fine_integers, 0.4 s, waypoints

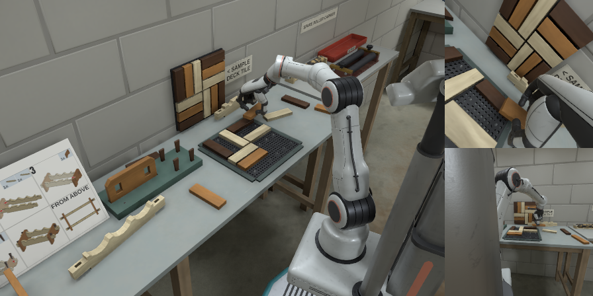R 595 -420 909, -1 -9 -100, 99 -12 0, 21, tips 23 35 156, 24 92 157, 9 62 96, -14 59 85, -31 58 77. Base. Camera 37 882 1787, 38 -70 -61, -88 -48 -1
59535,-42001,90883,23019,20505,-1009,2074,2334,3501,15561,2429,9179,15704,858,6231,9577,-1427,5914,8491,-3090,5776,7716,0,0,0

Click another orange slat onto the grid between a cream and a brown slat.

58437,-34096,90482,24350,19269,-786,581,2535,4999,15062,2728,7675,15005,878,6231,9335,-1427,5915,8273,-2981,5757,7643,6,-11,0
